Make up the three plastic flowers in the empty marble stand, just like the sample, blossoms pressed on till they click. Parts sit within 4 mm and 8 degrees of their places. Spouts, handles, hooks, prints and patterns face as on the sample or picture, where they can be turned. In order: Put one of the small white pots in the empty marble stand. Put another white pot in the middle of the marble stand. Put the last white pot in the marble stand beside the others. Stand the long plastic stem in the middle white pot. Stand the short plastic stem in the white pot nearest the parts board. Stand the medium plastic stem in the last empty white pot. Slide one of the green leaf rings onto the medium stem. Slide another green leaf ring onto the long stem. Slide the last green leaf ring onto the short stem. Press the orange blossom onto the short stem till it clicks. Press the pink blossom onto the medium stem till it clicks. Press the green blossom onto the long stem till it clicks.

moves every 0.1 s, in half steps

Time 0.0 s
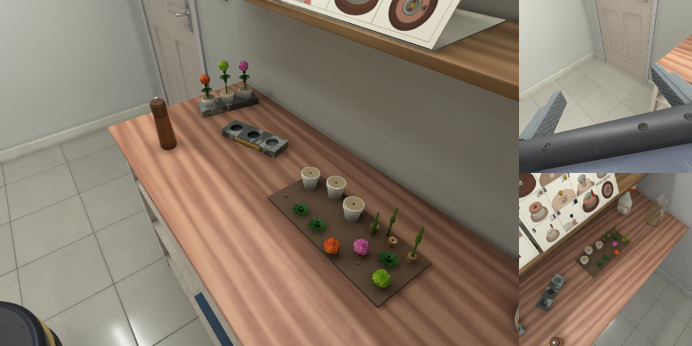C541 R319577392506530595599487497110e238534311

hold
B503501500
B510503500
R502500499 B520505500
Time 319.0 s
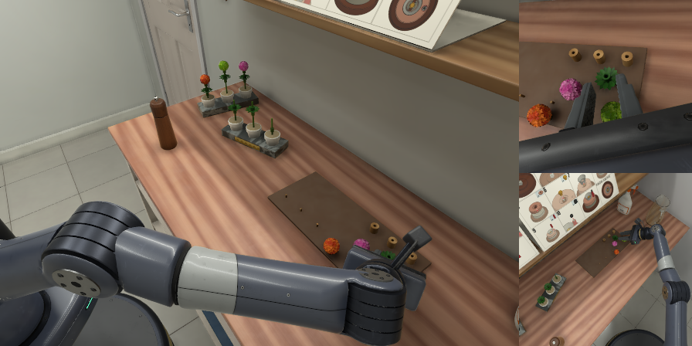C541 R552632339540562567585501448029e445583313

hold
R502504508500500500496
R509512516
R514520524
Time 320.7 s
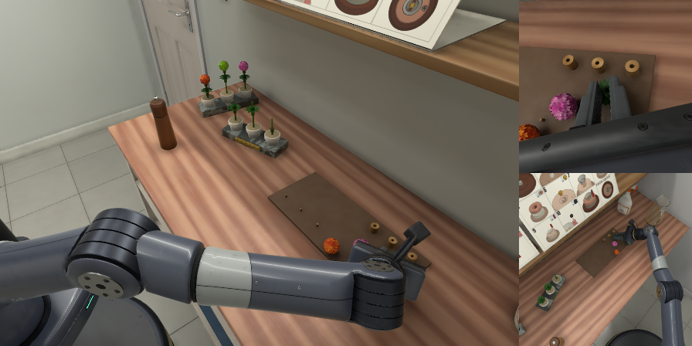C541 R555637346541562567585500448013e448590316

hold
R499498498500500500497
hold
R497496499
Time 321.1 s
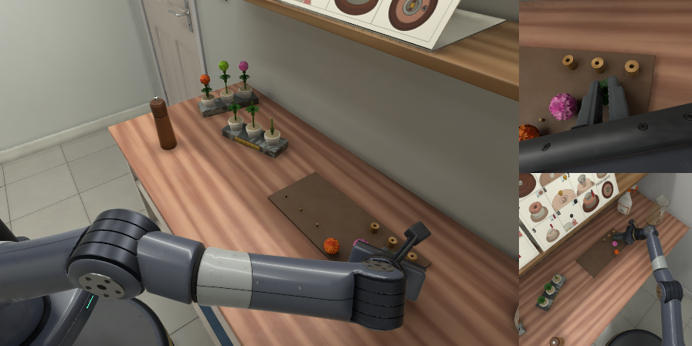C541 R556637346541562567585500448010e448590316

R497482499
R497462502
R491440509
R484426525
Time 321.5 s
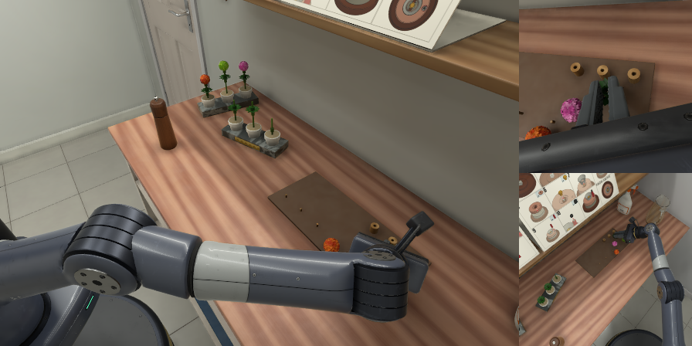C541 R555630346541562567585500448010e447587316

R470428549
R459442571
R450458587
R447476589
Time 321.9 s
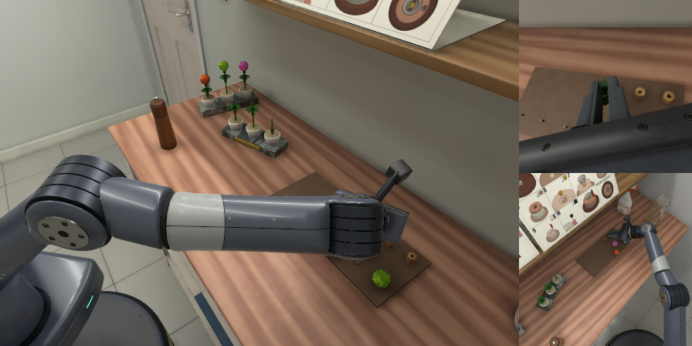C541 R547618361541562567585500448010e439570324

R444484593
R445486595
R447488591
R445488595
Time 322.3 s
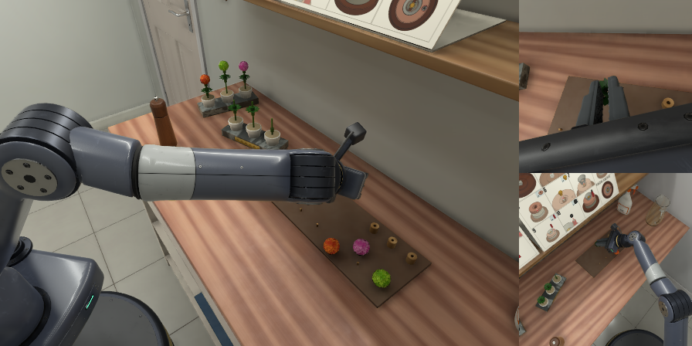C541 R536615381541562567585500448010e429558333

R445488595
R446486592
R445486595
R447486594
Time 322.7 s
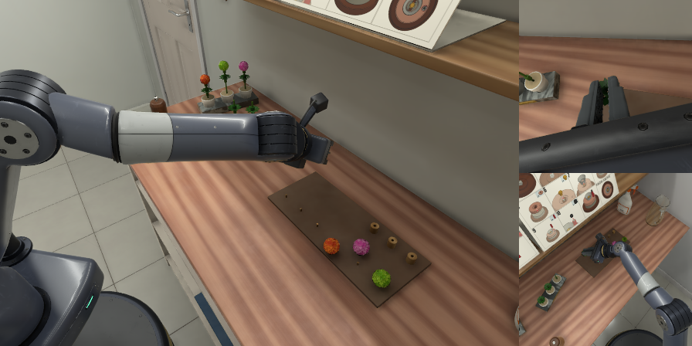C541 R524613402541562567585500448010e421551342

R446488592
R446488592
R445488595
R446488592
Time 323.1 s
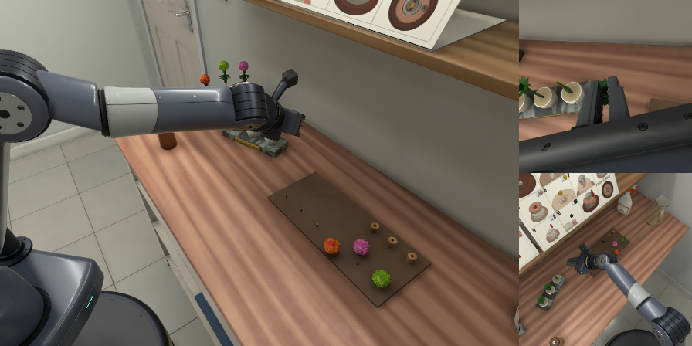C541 R512611422541562567585500448010e414548350

R449492585
R455498575
R469504551
R482508529
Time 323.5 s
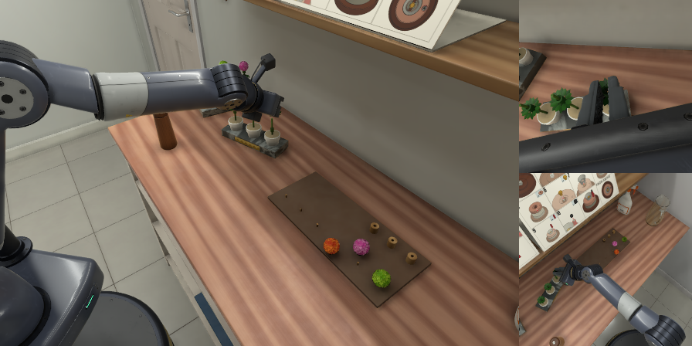C541 R503610438541562567585500448010e410548356

R492506511
hold
hold
hold
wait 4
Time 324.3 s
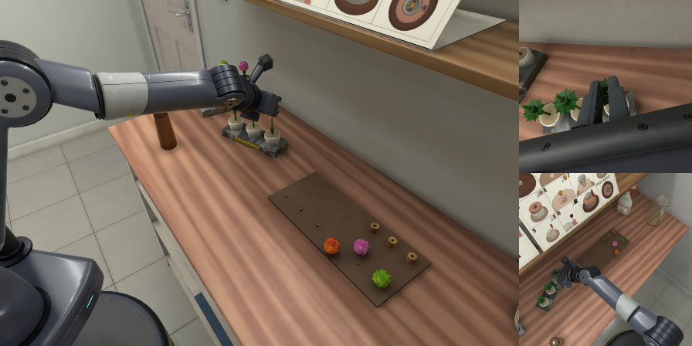C541 R502611440541562567586500448010e410548357

R498506497
R498516497
R500518496
R499516498
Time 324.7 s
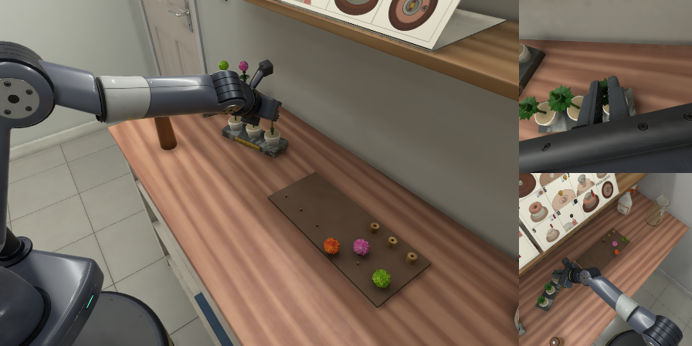C541 R502615440541562567586500448010e411549357

R497524499
R497532499
R499528498
R499520498500500500514
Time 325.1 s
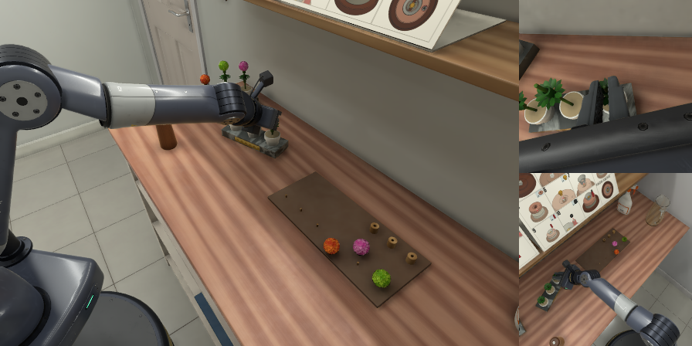C541 R502621440541562567585500448010e412550358

R499510498
hold
hold
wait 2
R497492499
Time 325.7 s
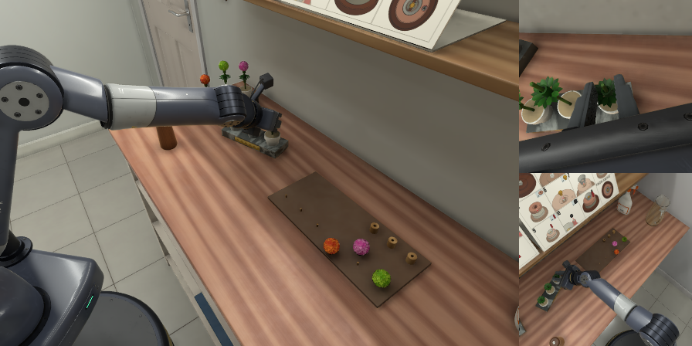C541 R502622440541562567585500448024e413550358

R497484499
R499468498
R499462494
R503466476500504500500
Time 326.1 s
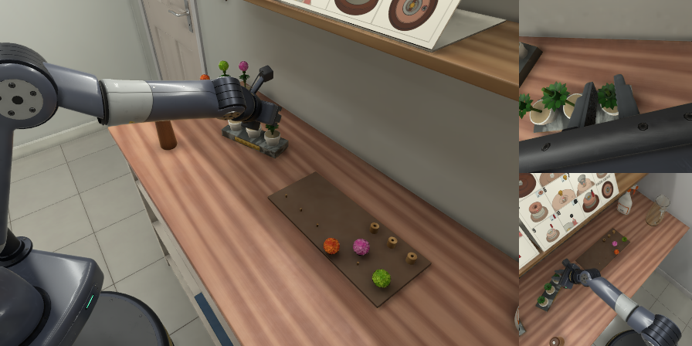C541 R502616439541562567586500448024e411549357

R506474453500506500526
R510486423498508501500
R513500404498512501500
R515508395498514501500
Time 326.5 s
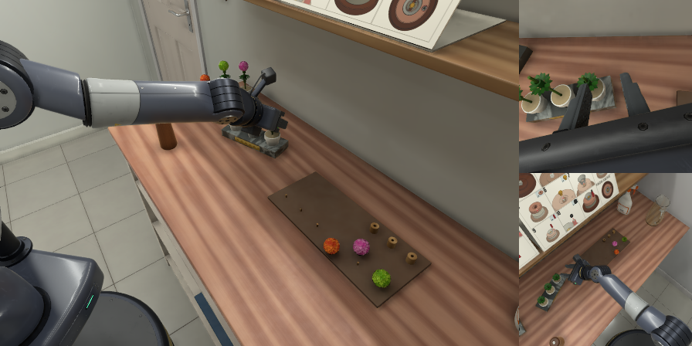C541 R505614425545563564582500443043e408545350

R516510393498514501500
R515512391498516501500
R514512394498518501500
R515512395497516502500
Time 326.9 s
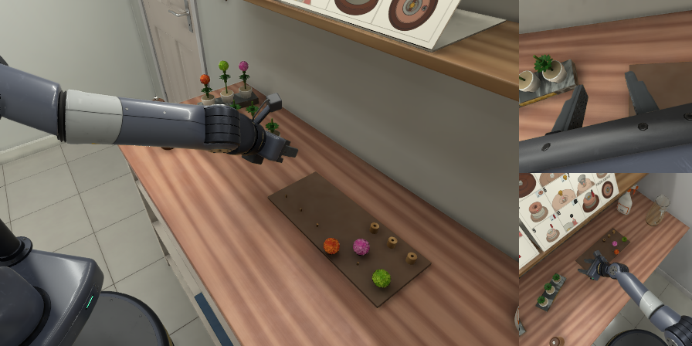C541 R508616404550564558576500435050e406541342

R516512393497516502500
R515512391498518501500
R513512392498518501500
R516514393498516501500
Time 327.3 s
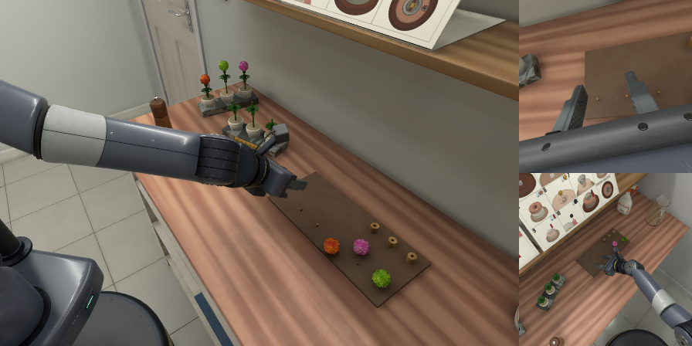C541 R512619378557565550566500425050e405540335

R516514393499514503500
R517516395497514504500
R518518396497512502500
R524524411498510501500
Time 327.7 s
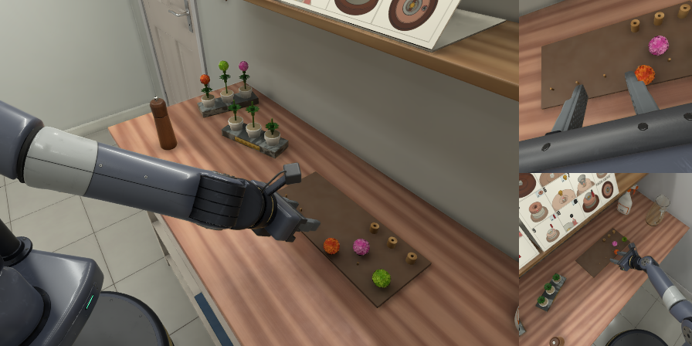C541 R516623355561567543558500418050e407540328

R528528427
R527526458
R519520485
R509508500
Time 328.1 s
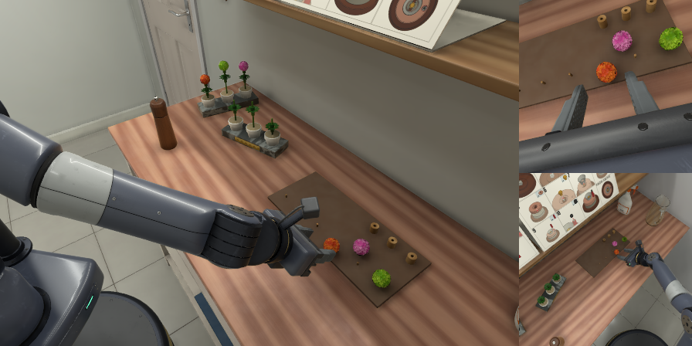C541 R522629346561567541556500417050e413544324

hold
hold
hold
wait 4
R507508505500502500496
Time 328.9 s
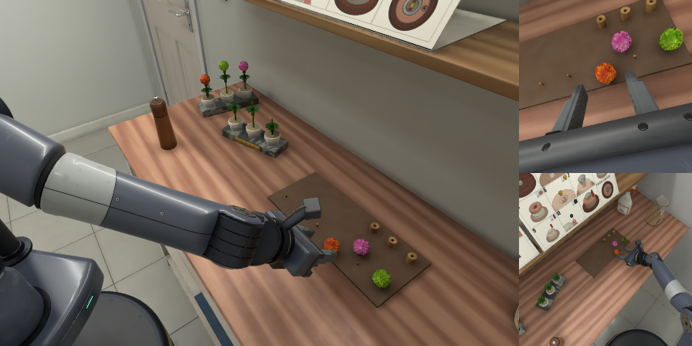C541 R522629346561567541556500417050e414545324

R516518512
R526528518
R530530520
R522524515
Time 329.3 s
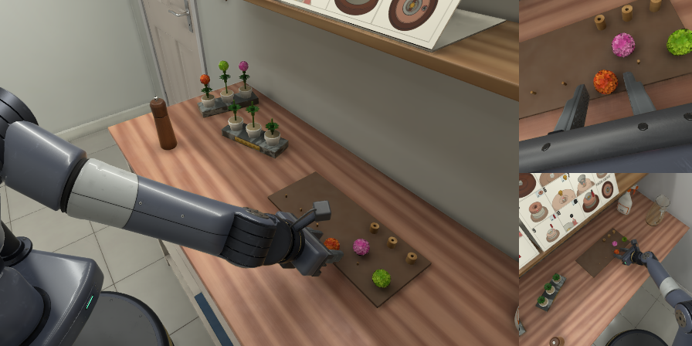C541 R527635349562568541555500417046e420549326

R511512508
R504504503
hold
hold
